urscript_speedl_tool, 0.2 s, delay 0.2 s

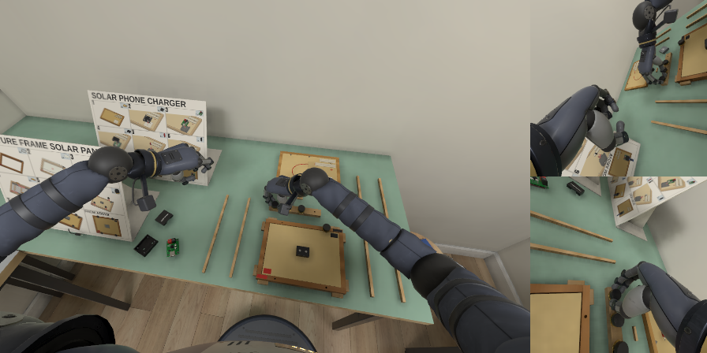R 34 647 393, 0 100 -1, -77 0 64, 17, tips 15 31 124, 24 62 126, 6 62 125, -10 40 59, -21 40 54. L -184 488 390, 12 94 32, -83 27 -49, 10, tips 18 -29 106, 18 -65 107, 7 -43 74, -10 -40 66, -21 -39 59. Base. Camera 678, 0 79 62, 100 0 0

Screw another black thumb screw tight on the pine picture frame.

speedl(in_tool([0.037, -0.062, -0.078, 0.00, 0.00, 0.00]), a=5) # right
rq_move(250) # right
set_thumb([0.000, 0.000, 0.000]) # right
set_index([0.000, 0.000, 0.000]) # right
set_middle([0.000, 0.000, 0.000]) # right
set_ring([0.000, 0.000, 0.000]) # right
set_little([-0.001, 0.004, -0.006]) # right
speedl(in_tool([0.000, 0.000, 0.000, 0.00, 0.00, 0.00]), a=5) # left
rq_move(228) # left
set_thumb([0.000, 0.000, 0.000]) # left
set_index([0.000, 0.000, 0.000]) # left
set_middle([0.000, 0.000, 0.000]) # left
set_ring([0.000, 0.000, 0.000]) # left
set_little([0.000, 0.000, 0.000]) # left
set_base([0.000, 0.000, 0.00])
